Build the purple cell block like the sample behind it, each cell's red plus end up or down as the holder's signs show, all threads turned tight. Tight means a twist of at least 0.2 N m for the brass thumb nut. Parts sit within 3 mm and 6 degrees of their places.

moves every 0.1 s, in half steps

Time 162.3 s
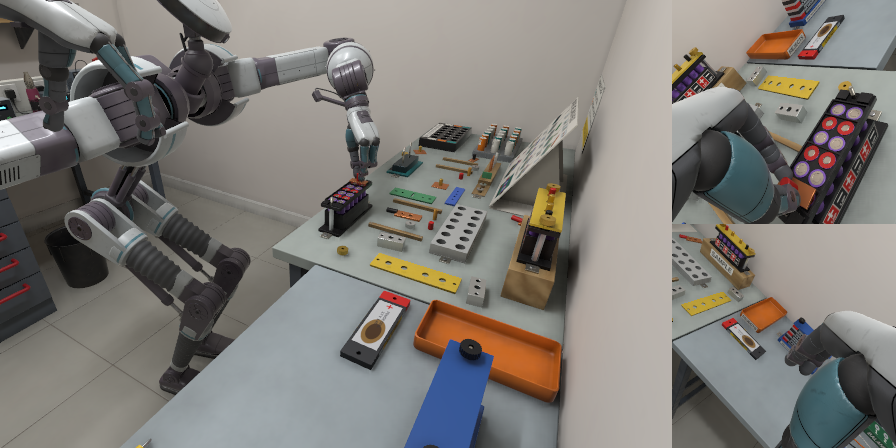C529 R425530376500600500598500481119t521486652i530630654m506630655e324560364 L518594495499600497454502589000t522455653i524428655m509444579e504535636

L500500497507504501500
L501500496514508502500e513478475
L501500496517510501500
L500502497513506500500
L500504500507502501500
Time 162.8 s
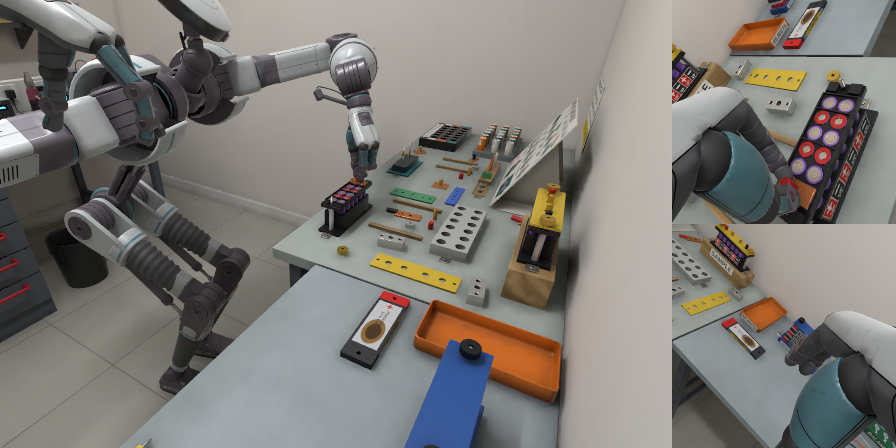C529 R425531375500600500598500481119t521486652i530630654m506630655e324560364 L518594495498600509460491591000t522455653i524428655m509444579e506531630

L501500498503502500500
L501500498
L501502496
L501502496
L500502500494500501500
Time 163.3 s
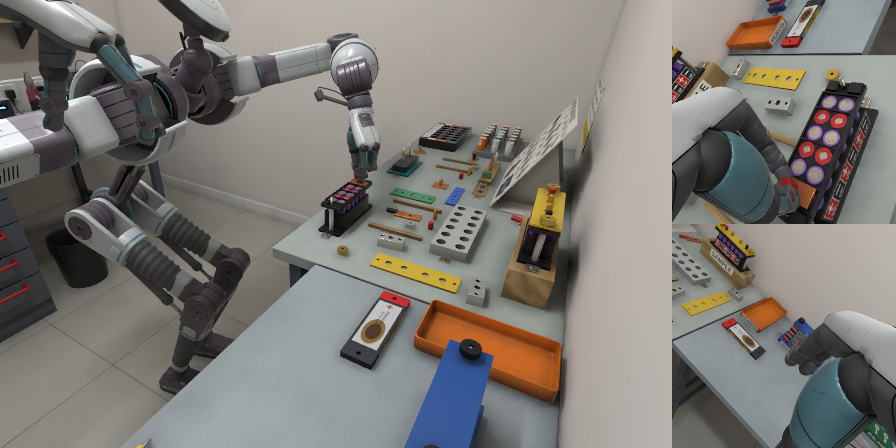C529 R425530376500600500598500481119t521486652i530630654m506630655e324560364 L518595494498600509461491591000t522455653i524428655m509444579e507531628

L499500504488500498500
L499502507486500498500
L501502506487500500500t501486495
L500504503
L500504503
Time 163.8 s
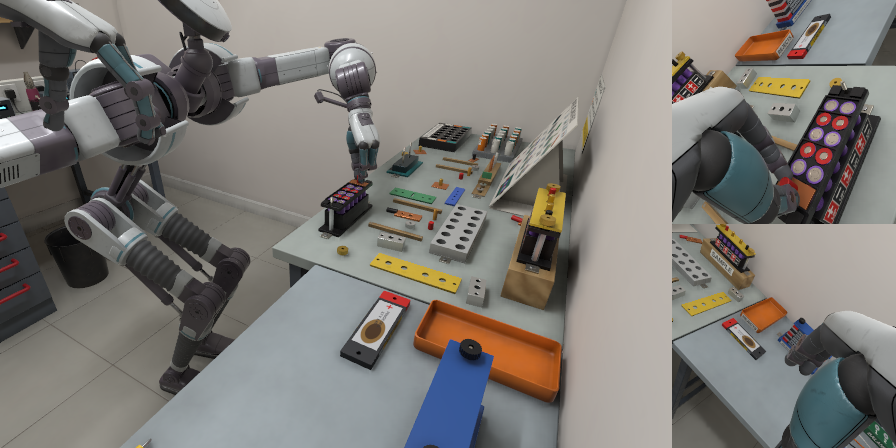C529 R425530376500600500598500481119t521486652i530630654m506630655e324560364 L518595495499600500460500592000t522455653i524428655m509444579e504536634

hold
hold
hold
Lt501493498i501507498
Lt500501500i500501500
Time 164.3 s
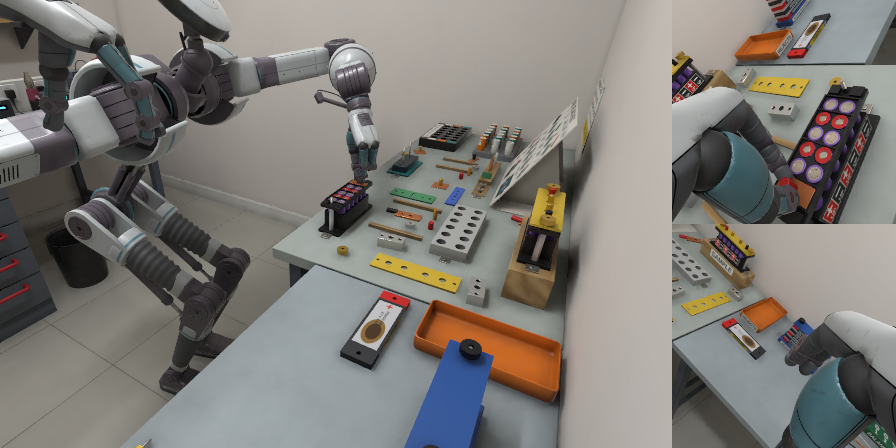C529 R425530376500600500598500481119t521486652i530630654m506630655e324560364 L518596495499600500460500592000t522455653i524428655m509444579e504536635

Li500499500
hold
Lt500500499i500499500
Lt500501500i500499500
Lt500505500i499495500m500500501
Lt500505500i499494499m500499504
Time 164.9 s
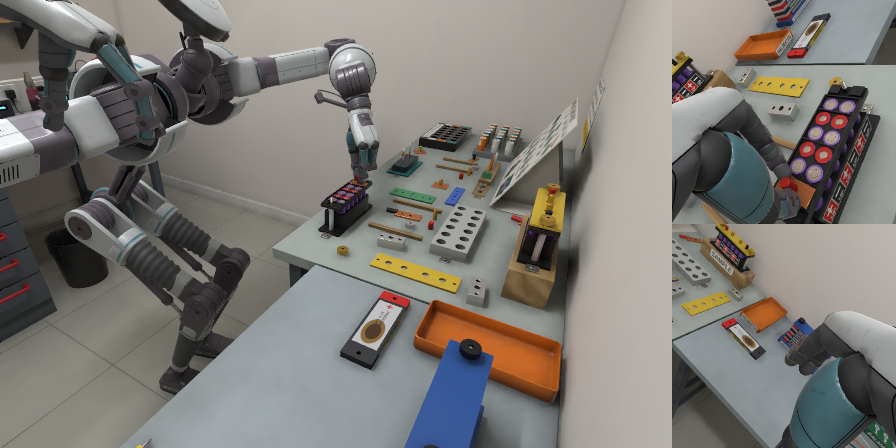C529 R425530376500600500598500481119t521486652i530630654m506630655e324560364 L518596495499600500460500592006t521460653i524424655m509444579e504536635

Lt500504500i499497500m500501508
Li500499500m500502510
L500494500t500502500i500499500e499492502
L498482499t500501500m500500503e498484499
L506468505500498500500m500500503e495484506
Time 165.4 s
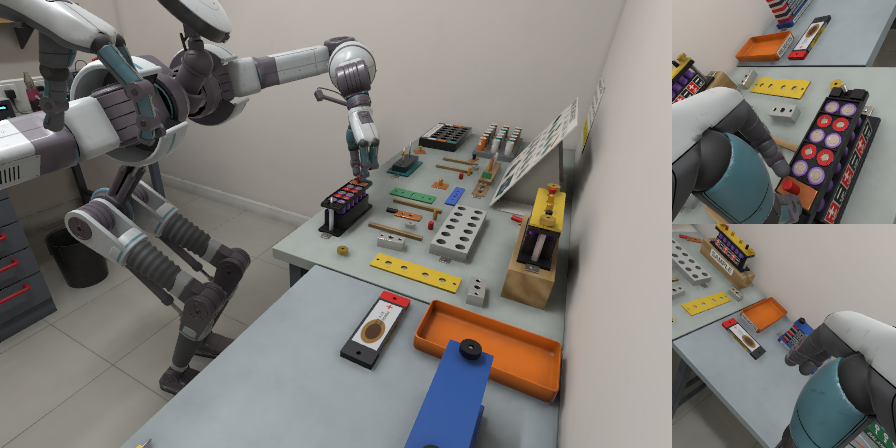C529 R425530376500600500598500481119t521486652i530630654m506630655e324560364 L518593495499600500460500592010t521463653i523420655m509446590e504534634

L520456514500494500500e490482509
L544462529500490500500e484486523
L569480545500486500500m500500501e480500530
L585494557500482500500e477508538
L590502561500482500500e478508533
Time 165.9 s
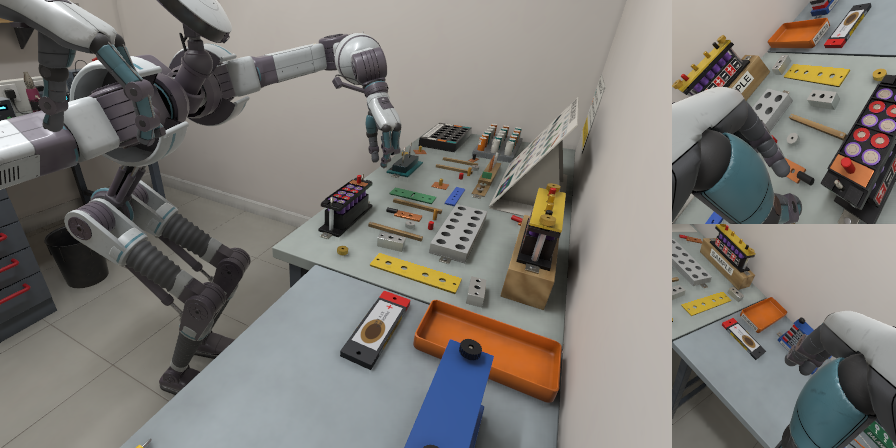C529 R425530376500600500598500481119t521486652i530630654m506630655e324560364 L534587506499600500449500586010t521463653i523420655m509446592e500533641

L591500560500480500500
L589500558501480498500
L589500558501480498500
L589500558501482498500e489506517
L588500560500482497500e489502514
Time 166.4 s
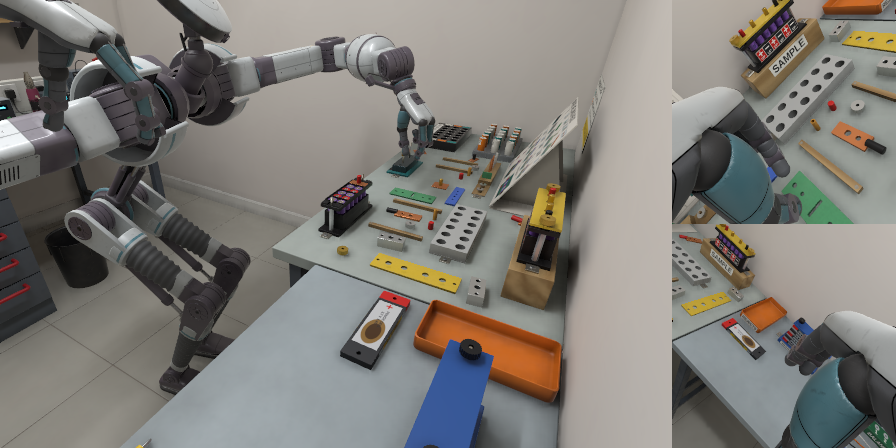C529 R425530376500600500598500481119t521486652i530630654m506630655e324560364 L559587522499600499435500576010t521463653i523420655m509446592e496535647

L588498560500480497500e492500509
L586500559501480498500e497502503
L586502556501478498500e500502500
L577514548501480498500e504504495
L561524540503484497500
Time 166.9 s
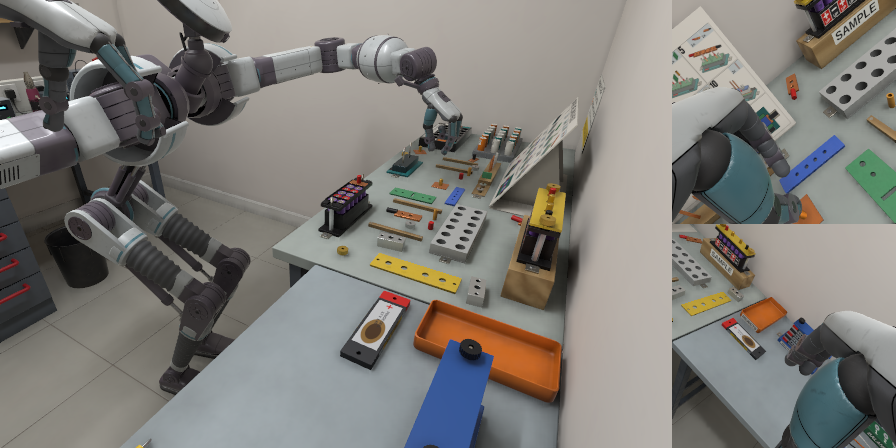C529 R425530376500600500598500481119t521486652i530630654m506630655e324560364 L581589537499600500422499563010t521463653i523420655m509446592e495536648

L544536529503490497500
L529550519
L519558511
L511564506e502520501
L504556501498500499500
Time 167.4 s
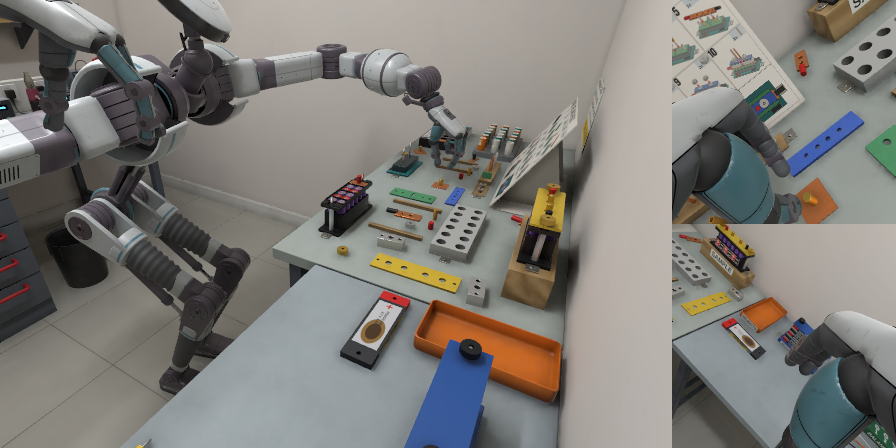C529 R425530376500600500598500481119t521486652i530630654m506630655e324560364 L587603541500600500420500560010t521463653i523420655m509446592e496541647

L498542499
L497526500
L500510500
hold
hold
hold
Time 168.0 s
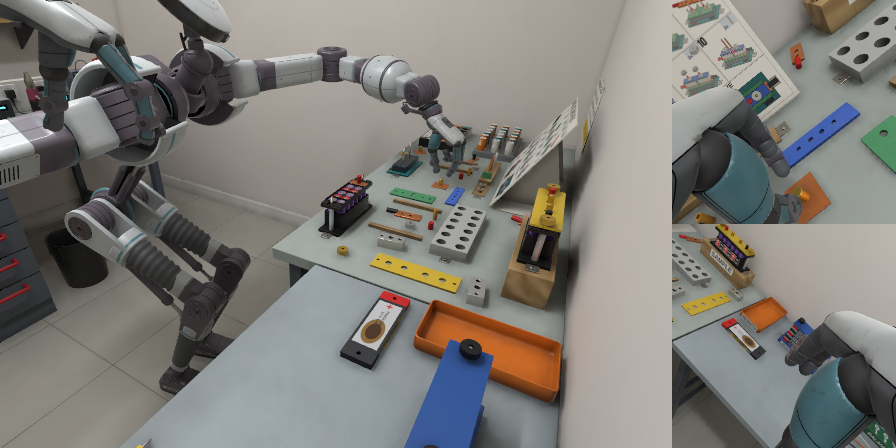C529 R425530376500600500598500481119t521486652i530630654m506630655e324560364 L587608541500600500420500560010t521463653i523420655m509446592e496544648

L500508500
L500518500
L501526498
L501528498
L500524500
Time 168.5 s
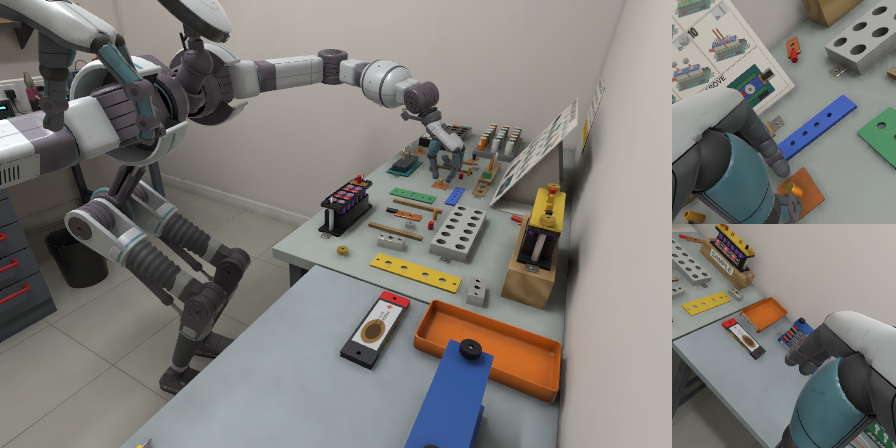C529 R425530376500600500598500481119t521486652i530630654m506630655e324560364 L587613541500600500420500560010t521463653i523420655m509446592e497546647

L498520499
L498510499
hold
hold
Lt500498500i500502500
Lt500496500i500504500
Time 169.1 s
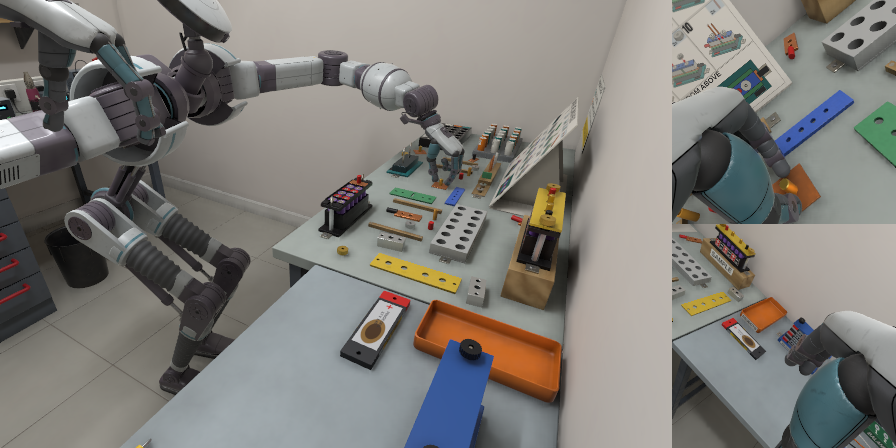C529 R425530376500600500598500481119t521486652i530630654m506630655e324560364 L587615541500600500420500560008t521462653i523421655m509446592e497547647

hold
Lt500496500i500504500
Lt500497500i500504500
Lt500497500i501504500
Lt500497500i501504500
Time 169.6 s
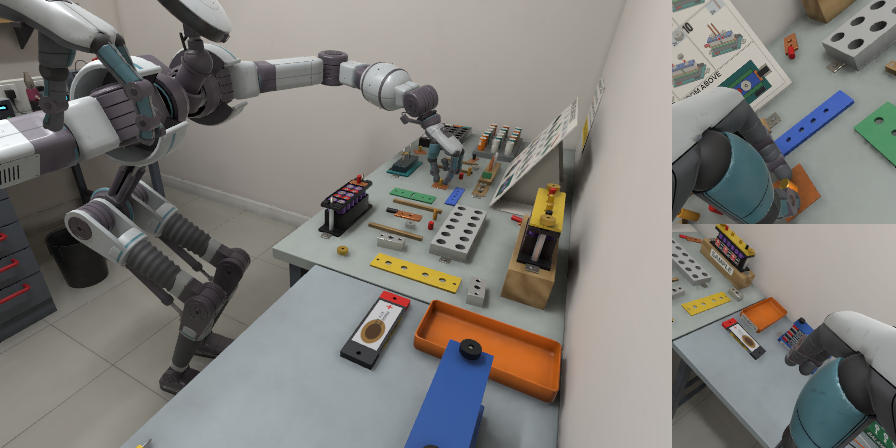C529 R425530376500600500598500481119t521486652i530630654m506630655e324560364 L587615541500600500420500560000t522457653i524427655m509446592e497547647

Lt500501500i500501500
Lt500496499i500504499m500500499
Lt501490497i501509497m500500496
Lt501486496i502513496
Li502512496m500500496
